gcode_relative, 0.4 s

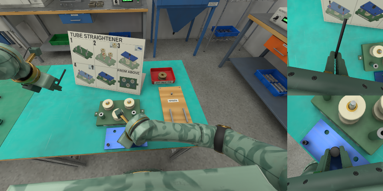R 304 64 30, 24 33 -91, 82 -57 0, 25. L 476 345 178, 37 1 -93, -33 -94 -14, 5. Base. Head -4 54. Camera 136 -5 554, 59 -4 -81, -7 -100 0

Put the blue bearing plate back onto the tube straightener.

T1 G91 G1 X0.1 Y-0.2 Z13.0 A-0.1 B-0.1 C0.1 S15.0
T2 G91 G1 X0.0 Y0.0 Z0.0 A0.0 B0.0 C0.0 S0.4
